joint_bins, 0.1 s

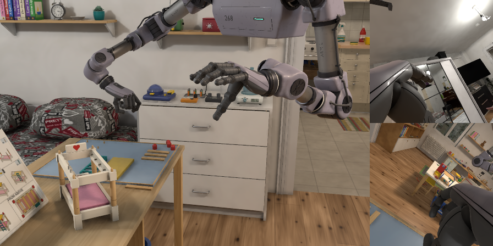R joints -22 66 96 102 -95 -125, 210 -484 248, -7 12 -99, -57 81 14, 16, tips 16 25 109, 23 68 109, 5 44 74, -11 40 66, -27 37 59. L joints -17 7 136 22 -26 -4, 476 232 478, 80 -27 -54, -57 -1 -82, 96, tips 15 12 123, 26 -105 124, 5 -106 125, -16 -106 122, -40 -102 103. Torso joints 659. Base. Camera 1105 856 679, -64 -71 -28, -74 67 0

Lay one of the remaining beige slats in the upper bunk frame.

120 130 126 134 142 131 41 128 128 128 128 128 128 128 128 128 128 128 128 128 128 128 128 128 128 128 128 128 255 128 128 128 128 128 128 128 128 128 128 128 128 128 128 128 128 128 128 128
